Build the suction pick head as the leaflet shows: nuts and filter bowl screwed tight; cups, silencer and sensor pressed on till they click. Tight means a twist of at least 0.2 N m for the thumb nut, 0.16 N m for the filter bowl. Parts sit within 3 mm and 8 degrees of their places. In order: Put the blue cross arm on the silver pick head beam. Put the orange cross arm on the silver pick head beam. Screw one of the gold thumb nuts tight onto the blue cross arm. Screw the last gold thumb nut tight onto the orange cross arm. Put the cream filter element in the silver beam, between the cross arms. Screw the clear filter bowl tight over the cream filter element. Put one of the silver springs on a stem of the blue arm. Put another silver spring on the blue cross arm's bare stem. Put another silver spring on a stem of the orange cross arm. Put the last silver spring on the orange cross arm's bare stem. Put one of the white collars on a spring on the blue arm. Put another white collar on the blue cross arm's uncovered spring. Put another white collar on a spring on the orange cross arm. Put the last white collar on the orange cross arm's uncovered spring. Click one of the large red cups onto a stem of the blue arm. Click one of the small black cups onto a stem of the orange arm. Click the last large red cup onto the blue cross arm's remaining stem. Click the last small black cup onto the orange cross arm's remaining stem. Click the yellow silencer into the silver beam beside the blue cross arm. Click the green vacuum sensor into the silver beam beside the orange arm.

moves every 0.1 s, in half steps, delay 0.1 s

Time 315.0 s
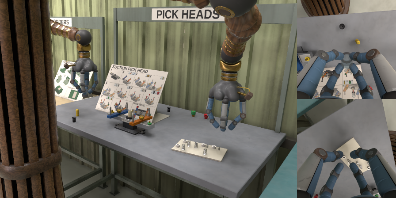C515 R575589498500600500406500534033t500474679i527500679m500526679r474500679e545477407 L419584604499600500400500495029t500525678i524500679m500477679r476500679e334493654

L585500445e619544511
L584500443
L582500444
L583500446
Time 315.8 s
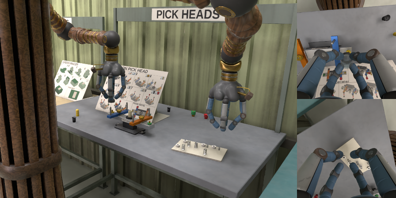C515 R575589498500600500406500534033t500474679i527500679m500526679r474500679e545477407 L458584579499600500400499495029t500525678i524500679m500477679r476500679e386509649

L574504450499502498500e590514466
L566506455e575512467
L551510466e553512472
L529518481e529512481
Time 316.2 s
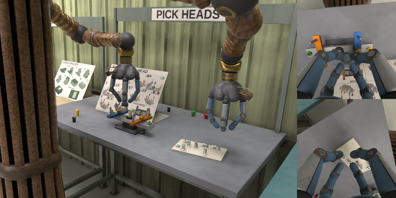C515 R575589498500600500406500534033t500474679i527500679m500526679r474500679e545477407 L475586568498600500400498496029t500525678i524500679m500477679r476500679e404512641

L512518492e511510491
Le503504497
hold
hold
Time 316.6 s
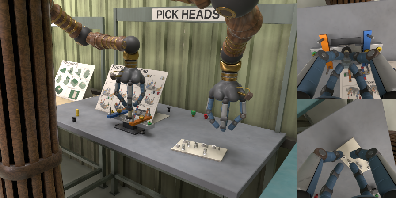C515 R575588498500600500406500534033t500474679i527500679m500526679r474500679e545477407 L478589566499600500400499496029t500525678i524500679m500477679r476500679e405513640

hold
L497500499
L499504498
L499508498
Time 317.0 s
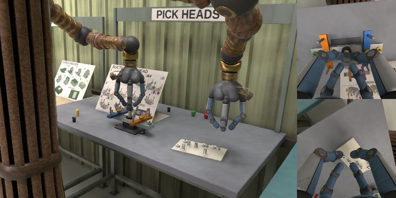C515 R575589498500600500406500534033t500474679i527500679m500526679r474500679e544477406 L478589566500600500400500496029t500525678i524500679m500477679r476500679e405514640

L497508499
L496508500
L496508500i488501494
L498510501
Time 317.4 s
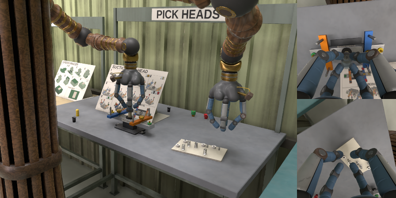C515 R575589498500600500406500534033t500474679i527500679m500526679r474500679e544477407 L478591566499600500400499496029t500525678i524500679m500477679r476500679e404515639

L498510501
L497508499
L497508499
L496510502
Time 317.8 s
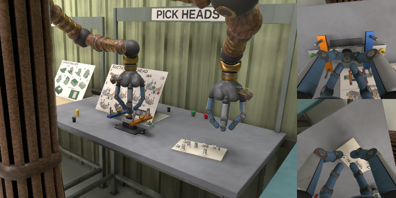C515 R575589498500600500406500534033t500474679i527500679m500526679r474500679e544477407 L478594566500600500400500496029t500525678i524501679m500477679r476500679e404516639

L496510502
L497508499
L497508499
L497508499
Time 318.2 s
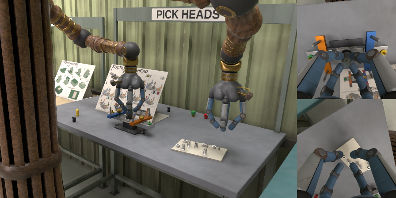C515 R575589498500600500406500534033t500474679i527500679m500526679r474500679e545477407 L478596566499600500400499496029t500525678i524501679m500477679r476500679e404517638

L497508499
L497506499
hold
hold
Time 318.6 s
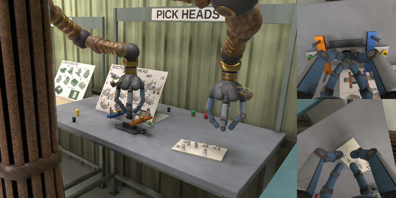C515 R575589498500600500406500534033t500474679i527500679m500526679r474500679e544477407 L478597566500600500400500496028t500525678i523501678m500477678r476501679e404517638

Lt500497498i494500497m500506497r506499497
L497504499t500500501i499500500m500501500r501500500
Lt500501500i501500500m500499500r499500500
L496502495t500502500i502500500m500498500r498500500
L496500482t500502499i502500500m500497500r498500500
L502498471t500503500i503500500m500497500r498500500e523502488
L523496483t500508500i510500500m500490500r493500499e532496488
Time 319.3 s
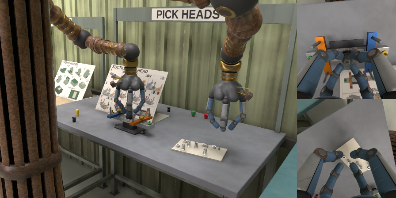C515 R575589498500600500406500534033t500474679i527500679m500526679r474500679e545477407 L478597564500600500400500496034t500528678i526501679m500474679r468501680e406517637

L540498506t500506501i509499500e527492492
L521500537t500504500r499497497e495490509
L489500560r499499499e461488526
L458502549t500492497r500499500e443494530
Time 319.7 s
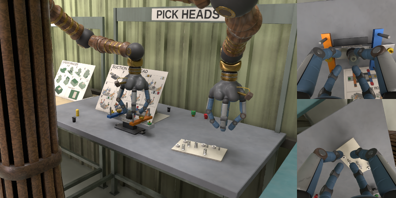C515 R575589497500600500406500534033t500474679i527500679m500526679r474500679e544477406 L482596568499600500400499496057t500542681i534500679m500465679r464500678e405515639

L436502513t500494498e450502520
L441500471t500499500i495505499e481512502
L466500443i491505498e517518484
L509498437i496502499e550514469
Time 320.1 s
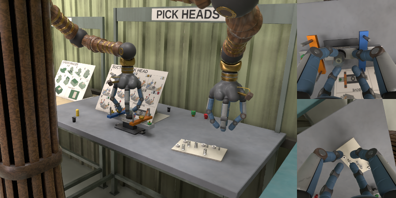C515 R575589498500600500406500534033t500474679i527500679m500526679r474500679e545477406 L473597568501600500400501496055t500534678i537499679m494460680r464500679e399517640

L542502446i499501500m505509498e564510463
L557502490m505509498e549498478
L556500528m502502499r507495499e523488497
L525500552m501500500r512491498e488486516
